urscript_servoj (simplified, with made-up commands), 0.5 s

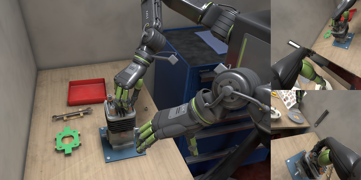R joints 124 55 -131 130 51 -43 71, 448 -160 203, 12 5 -99, 91 39 13, 16, tips 15 31 124, 24 63 126, 6 63 125, -10 40 66, -22 39 60. L joints 101 50 -87 118 83 -65 33, 453 111 277, 0 0 -100, -78 62 0, 96, tips 15 12 123, 21 -106 124, 4 -106 125, -13 -107 122, -28 -104 102. Torso joints 432. Base. Camera 667 438 706, -31 -76 -57, -93 38 0
right: servoj([2.1619, 0.9524, -2.2890, 2.2768, 0.8915, -0.7587, 1.2467])
right: rq_move(212)
right: set_thumb([0.015, 0.031, 0.124])
right: set_index([0.024, 0.063, 0.126])
right: set_middle([0.006, 0.063, 0.125])
right: set_ring([-0.010, 0.040, 0.066])
right: set_little([-0.022, 0.039, 0.060])
left: servoj([1.7682, 0.8810, -1.5201, 2.0571, 1.4424, -1.1331, 0.5734])
left: rq_move(0)
left: set_thumb([0.015, 0.012, 0.123])
left: set_index([0.021, -0.106, 0.124])
left: set_middle([0.004, -0.106, 0.125])
left: set_ring([-0.013, -0.107, 0.122])
left: set_little([-0.028, -0.104, 0.102])
set_torso([0.432])
set_base([0.000, 0.000, 0.0000])

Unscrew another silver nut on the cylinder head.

right: servoj([1.9628, 0.5566, -2.0521, 2.2542, 0.9599, -1.6659, 2.2262])
right: set_little([-0.021, 0.039, 0.059])
